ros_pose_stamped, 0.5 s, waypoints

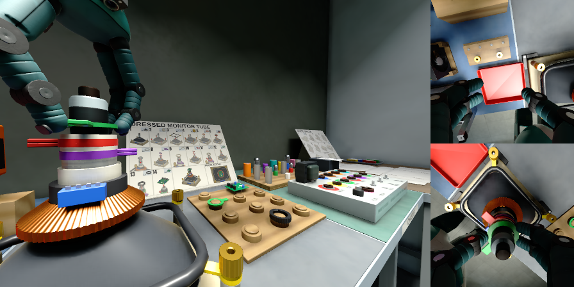R 340 96 217, 0 -3 -100, 95 -33 1, 37, tips 0 -28 145, 12 26 146, -12 26 147. L 346 333 228, 0 0 -100, 17 -99 0, 53, tips 0 36 145, 12 -34 146, -12 -35 147. Base. Head -7 2. Camera 183 -11 197, 99 -12 -4, -12 -99 0
right_pose: {position: {x: 0.3404, y: 0.0958, z: 0.2167}, orientation: {x: 0.814, y: 0.580, z: -0.008, w: 0.010}}
right_gripper: {position: 0.0367}
right_thumb: {thumb_x: 0.0000, thumb_y: -0.0275, thumb_z: 0.1455}
right_index: {index_x: 0.0115, index_y: 0.0261, index_z: 0.1463}
right_middle: {middle_x: -0.0115, middle_y: 0.0264, middle_z: 0.1467}
left_pose: {position: {x: 0.3457, y: 0.3329, z: 0.2281}, orientation: {x: 0.997, y: 0.083, z: -0.002, w: 0.000}}
left_gripper: {position: 0.0530}
left_thumb: {thumb_x: 0.0000, thumb_y: 0.0357, thumb_z: 0.1453}
left_index: {index_x: 0.0115, index_y: -0.0342, index_z: 0.1465}
left_middle: {middle_x: -0.0115, middle_y: -0.0348, middle_z: 0.1468}
base: {forward: 0.0000, left: 0.0000, turn_left: 0.000}
head: {pan: -0.121, tilt: 0.036}

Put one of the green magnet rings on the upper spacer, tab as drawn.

right_pose: {position: {x: 0.3404, y: 0.0954, z: 0.2101}, orientation: {x: 0.814, y: 0.580, z: -0.007, w: 0.010}}
right_gripper: {position: 0.0436}
right_thumb: {thumb_x: 0.0000, thumb_y: -0.0316, thumb_z: 0.1458}
right_index: {index_x: 0.0115, index_y: 0.0299, index_z: 0.1465}
right_middle: {middle_x: -0.0115, middle_y: 0.0304, middle_z: 0.1470}
left_pose: {position: {x: 0.3457, y: 0.3328, z: 0.2282}, orientation: {x: 0.997, y: 0.083, z: -0.002, w: 0.000}}
left_gripper: {position: 0.0537}
left_thumb: {thumb_x: 0.0000, thumb_y: 0.0353, thumb_z: 0.1454}
left_index: {index_x: 0.0115, index_y: -0.0337, index_z: 0.1465}
left_middle: {middle_x: -0.0115, middle_y: -0.0342, middle_z: 0.1469}
base: {forward: 0.0000, left: -0.0001, turn_left: 0.000}
head: {pan: -0.120, tilt: 0.037}
